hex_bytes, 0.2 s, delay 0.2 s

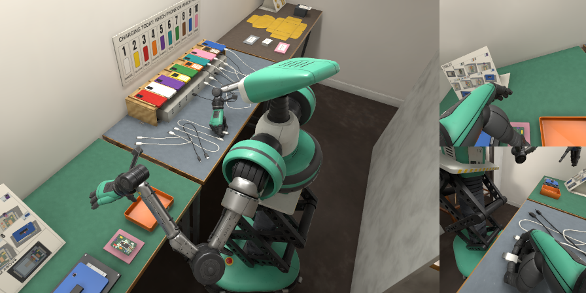R 93 1018 1086, 39 91 -15, -36 0 -93, 6, tips 18 31 106, 18 61 108, 6 43 74, -10 40 66, -21 39 60. L -297 812 525, 1 98 18, 100 0 -3, 96, tips 15 12 123, 21 -106 124, 4 -106 125, -13 -107 122, -28 -104 102. Base. Camera 1014, 5 72 70, 100 -6 0

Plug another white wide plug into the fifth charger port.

7ED800826800800800FFF80C8807B781E79A7AC8017FB7E28008007E08018027DF800800800800800800000800800800800800800800800800800800800800800800800800800
